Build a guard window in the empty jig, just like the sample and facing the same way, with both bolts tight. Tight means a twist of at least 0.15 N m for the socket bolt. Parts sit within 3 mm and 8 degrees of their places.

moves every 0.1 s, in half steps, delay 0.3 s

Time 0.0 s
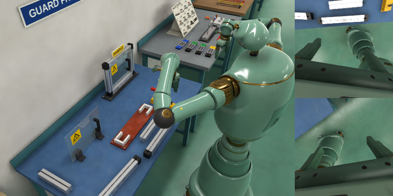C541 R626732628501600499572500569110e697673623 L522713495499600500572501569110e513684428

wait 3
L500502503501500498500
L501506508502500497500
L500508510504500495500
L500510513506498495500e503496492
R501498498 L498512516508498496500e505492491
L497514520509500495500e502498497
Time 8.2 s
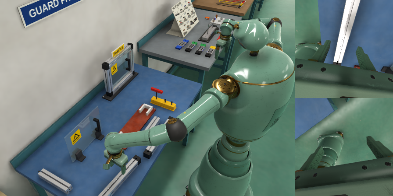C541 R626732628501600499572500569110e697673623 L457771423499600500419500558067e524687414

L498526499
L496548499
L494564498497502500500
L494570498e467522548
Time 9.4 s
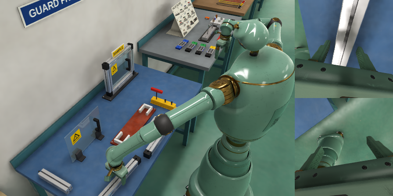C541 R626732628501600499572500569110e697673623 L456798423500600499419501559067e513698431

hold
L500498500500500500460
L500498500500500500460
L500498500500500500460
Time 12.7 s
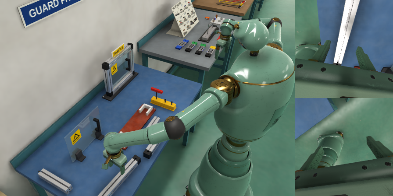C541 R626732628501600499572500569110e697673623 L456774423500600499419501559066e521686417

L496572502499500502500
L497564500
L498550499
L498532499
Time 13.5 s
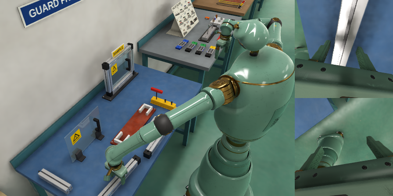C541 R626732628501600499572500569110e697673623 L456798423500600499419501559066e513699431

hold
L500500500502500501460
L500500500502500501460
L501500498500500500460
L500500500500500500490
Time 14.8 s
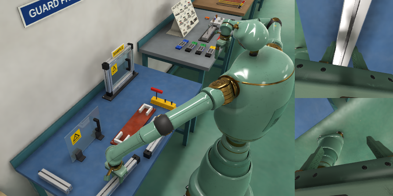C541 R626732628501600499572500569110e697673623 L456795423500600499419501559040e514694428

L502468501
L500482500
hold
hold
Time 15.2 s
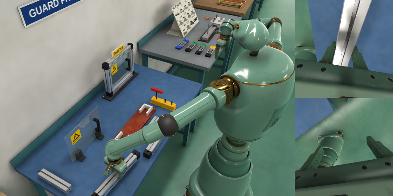C541 R626732628501600499572500569110e697673623 L456784423499600499419500559040e518689422

hold
L503494515500498500500
L504494534
L509494560500496500500
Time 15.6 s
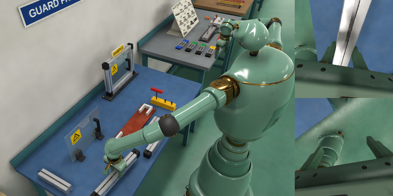C541 R626732628501600499572500569110e697673623 L456783423500600499419500559040e518689422

L513490581501496498500
L515486595502496497500
L518484600
L520484602501498498500
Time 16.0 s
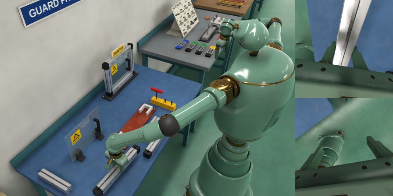C541 R626732628501600499572500569110e697673623 L457783435499600498417500556040e518688422

L518484600
L518484603501498498500
L517486602
L518488603e472498546
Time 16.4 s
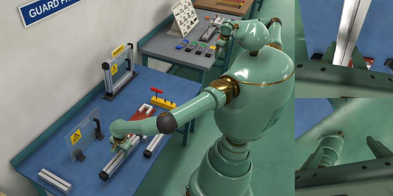C541 R626732628501600499572500569110e697673623 L461781458500600499416501554040e515688426

L518490603503498500500
L517490602
L518494600500498500500
L517498602
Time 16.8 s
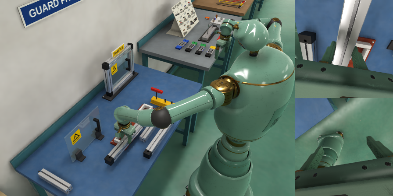C541 R626732628501600499572500569110e697673623 L465779481501600500415501552040e510688435

L517502602
L514506599500498500500
L512508595
L511510580
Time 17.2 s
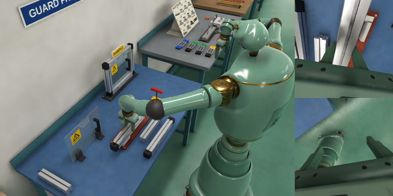C541 R626732628501600499572500569110e697673623 L469780503501600499414501551040e505690450

L510510566502500501500
L504506544
L502500524
L501496508
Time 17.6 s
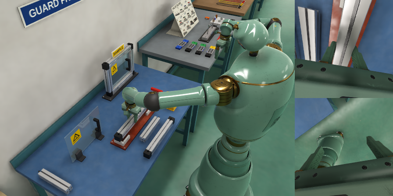C541 R626732628501600499572500569110e697673623 L472784522501600499413501549040e503694466

hold
L501494498500498500500
hold
hold
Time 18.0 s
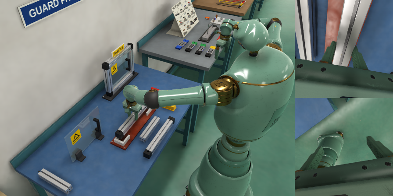C541 R626732628501600499572500569110e697673623 L472785525501600500413501550040e503695469

hold
hold
hold
L501492498
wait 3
L504494501501500498500
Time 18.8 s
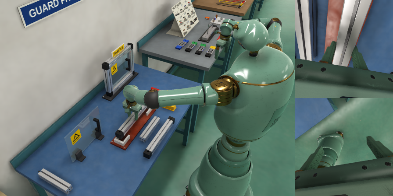C541 R626732628501600499572500569110e697673623 L472785525501600500413501549040e503694469

L506494502504500498500
L509496502508500496500
L510500503511500496500
L507508501507500498500
L504516498504500498500
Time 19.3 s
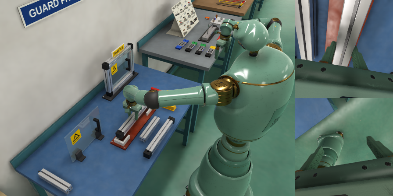C541 R626732628501600499572500569110e697673623 L473785525502600502413501549040e503695467

L500518497
L498516493499500502500
L498514493496500502500
L499514494495500503500
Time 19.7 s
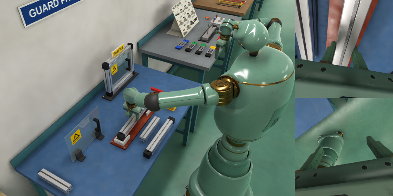C541 R626732628501600499572500569110e697673623 L474789525505600507413501549040e504698467

L498516496494500505500
L498516496491500505500
L498510496492500504500
L498506496495500503500
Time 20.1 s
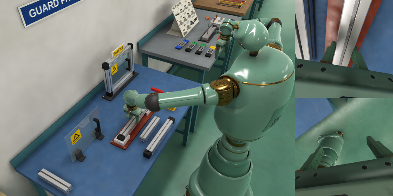C541 R626732628501600499572500569110e698673623 L474793525503600504413501549040e504700470

hold
hold
hold
L498504496500500500526
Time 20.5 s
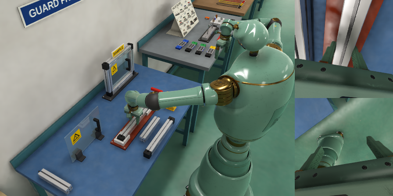C541 R626732628501600499572500569110e697673623 L474795525500600499413501549040e504700472

hold
hold
hold
L501494498
L501484498
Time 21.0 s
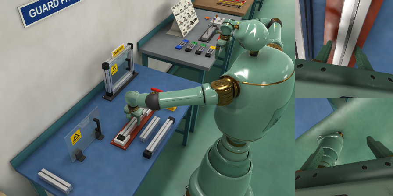C541 R626732628501600499572500569110e697673623 L474796525500600499413500549066e504701472

L502468497
L502450497
L509438492
L517428485
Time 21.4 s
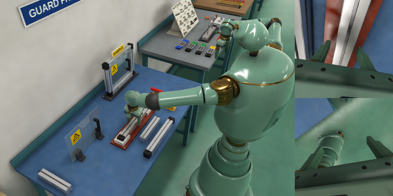C541 R626732628501600499572500569110e697673623 L474794525500600499413501549066e504699470

L524426476
L533422467
L535426464
L533434467
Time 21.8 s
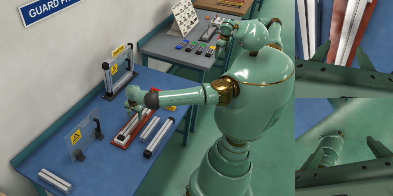C541 R626732628501600499572500569110e697673623 L476779522500600499413500549066e503690461

L526452477
L517470485e506480479
L509484492
L504494495
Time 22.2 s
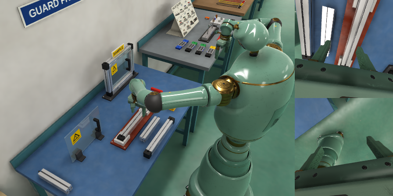C541 R626732628501600499572500569110e697673623 L483764515499600500413499549066e505683449

L502498497498500499500
L500498500
hold
B500502500
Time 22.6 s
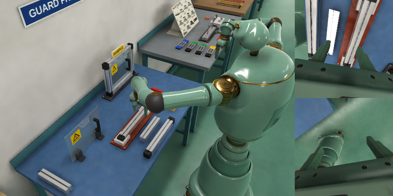C541 R626732628501600499572500569110e697672623 L484761514500600499413500549066e505681448

B500506500
B500512500
B500519501
B500526501
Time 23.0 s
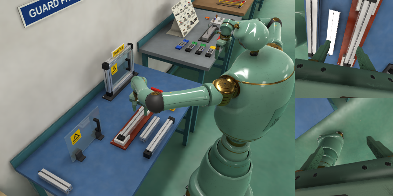C541 R626732628501600499572500569110e697672622 L484761513500600499413500549066e504681448

B500532500
B500537500
B500542501
B500546501
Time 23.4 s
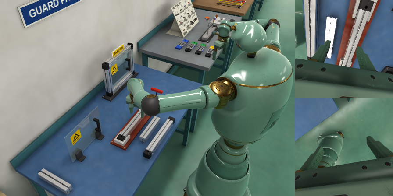C541 R618732621501600499572500569110e688672614 L477761507500600499413501549066e496681440

B499550501
B499554501
B500555502
B500557502
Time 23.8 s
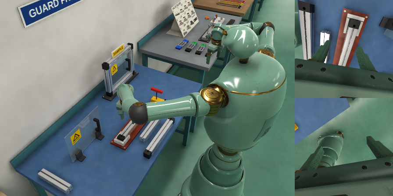C541 R604732608501600499572500569110e673672600 L463761493500600499412501548066e482681425

L500500500 B500559501
B500558501
B500557501
B499556501
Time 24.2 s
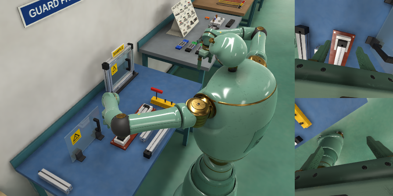C541 R586732591501600499572500570110e655672583 L445761475500600499412501548066e464681407

B499554501
B500551501
B500546501
B500543501
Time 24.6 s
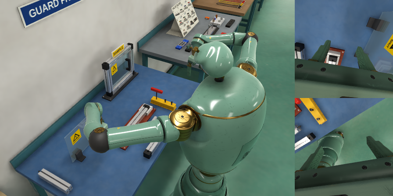C541 R567732573501600499572500570110e637672566 L427761457500600499412501548066e446681390

B500538501
B500532501
B500526501
B500519500
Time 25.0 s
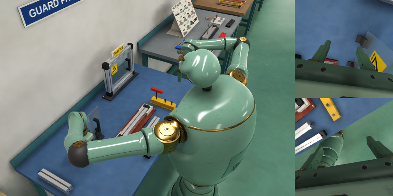C541 R553732559501600499571500570110e623672553 L412761442500600499412501547066e433681376

B500513500
hold
hold
hold
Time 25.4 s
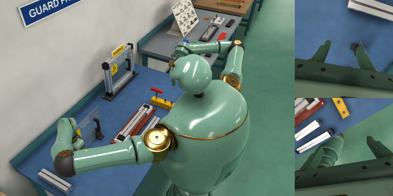C541 R545732551501600500571500570110e616672547 L405761435500600499412501547066e426681370

hold
hold
hold
hold
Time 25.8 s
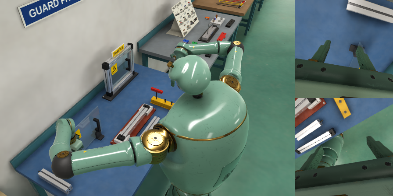C541 R545732551501600499571500570110e616672547 L404761434500600499412501547066e426681369

R498504499501508498460 L493502499500492503497
R495508496503520500460 L481508498503482505500
R491512493506536499462 L467516497507470511500
R487516490507548498500 L454520494512458514500
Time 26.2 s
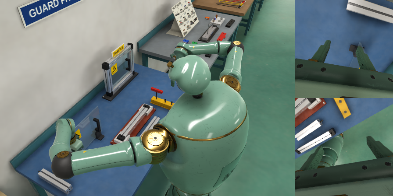C541 R544732551501600500572500570110e615672547 L404761434500600499411500547066e426681369

R483522489510556497500 L447522494515450517500
R482524491511560499500 L442524493516446518500
R482522491512562501500 L441524494519446515500
R483522489512562501500 L442522493522446514500
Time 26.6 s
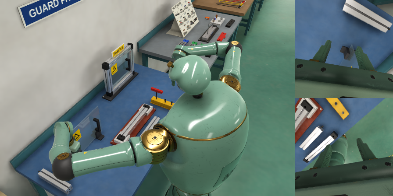C541 R542736550503600504589496545064e611673549 L396765434491600504403491521063e427684368

R484524488513562503500 L442522493523446516500
R483524489515562504500 L442524493525448514500
R483522489513562505500 L441524494526448512500
R483522489513562505500 L441522494529448512500
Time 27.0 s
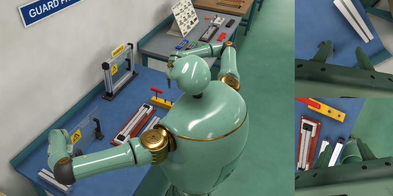C541 R538741548507599511600493499064e604676551 L383770433477597512404480479063e427688366

R483524489515560507500 L442522493530450511500
R483524489515560509500 L442522493531452509500
R483522489515560509500 L445520495532456507500
R483522489517560511500 L452516496532460507500
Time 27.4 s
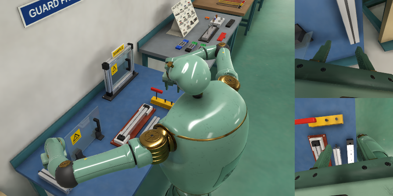C541 R534746545511598518588499452064e596679552 L370776432463591520422482439063e428694367

R483522489517560511500 L465512496523470506500
R483522489519560512500 L477506497515482504500
R483524489520560513500 L488502499
R483524489519558515500 L497500500
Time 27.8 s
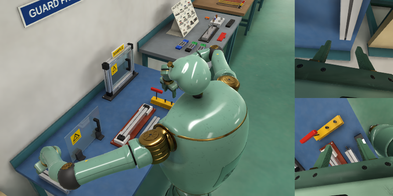C541 R530752543514596525557513419064e588684553 L360781431453584526446496416063e428699369

R483522489519556515500e462510496
R483522489520556516500e454492494
R483522489519556518500e452486493
R483520489521556519500e452488490
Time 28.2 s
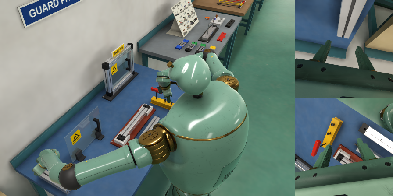C541 R526757541518593532514529405064e579688552 L357781431450582528451500413063e428700369

R483520489521556519500e449490488
R483522489522556520500e450496486
R483522489523556523500e455506486
R481522488523556523500e457508484
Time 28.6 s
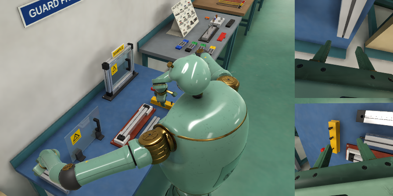C541 R522762539521590538470543415064e568686550 L357781431450582528451500413063e428700369

R483522486523554523500e452506480
R484522488524552524500e459510481
R483522489525552527500e462514480
R483522489525552527500e459512478
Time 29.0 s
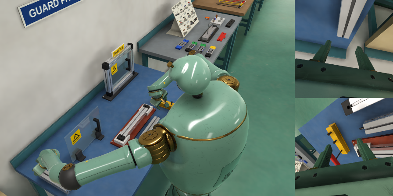C541 R518767536525586544432548445064e558687546 L357781431450582528451499413063e428700369

R483522489525552527500e458512475
R483520489525550527500e461516475
R483520489526548528500e464518475
R483522489528548529500e467520474
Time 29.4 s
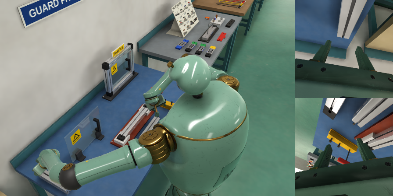C541 R514772534528582550409539487064e549690541 L357781431450582528451499413063e428700369

R483520489525546530500e467516471
R486518489522542527500e474516475
R491512493518530519500
R495508496511518511500
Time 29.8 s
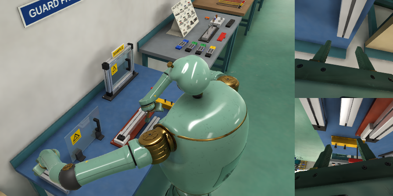C541 R510777532531577556406517528064e541694535 L357781431450582528451500413063e428700369

R497504498505508506500e492500494
hold
hold
hold
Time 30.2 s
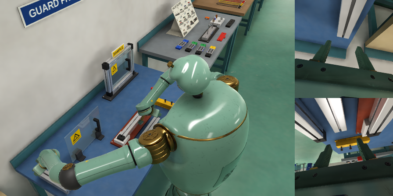C541 R508780531533574559412501548064e538696532 L357782431450582528451500413063e428700369

R503502500
R503506500
R504514498
R507520498499500502500
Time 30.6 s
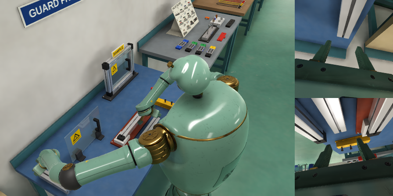C541 R508780531532574559412500548064e538696532 L357781431450582528451500413063e428700369

R507526498
R506532499
R504542498498500499500
R503548500
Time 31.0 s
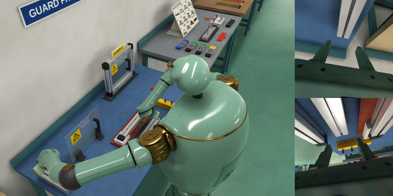C541 R509785530532575558412500548064e538699532 L357781431450582528451500413063e428700369

R501548498
R501542498
R500528500
R500516500
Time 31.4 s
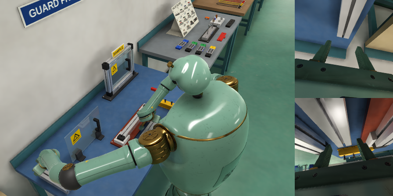C541 R510795530533575558412501548064e538707529 L357781431450582528451500413063e428700369

R500506500
hold
R501500498499500502460
R501500498500500500460
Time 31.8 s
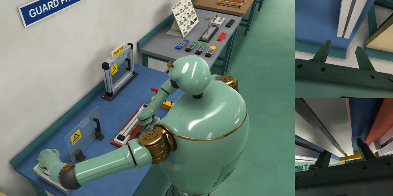C541 R510799530533575558412501548064e538711528 L357781431450582528451500413063e428700369

R500498500500500500460
R500498500500500500490
R500498500502500501490
R501494498502500501490
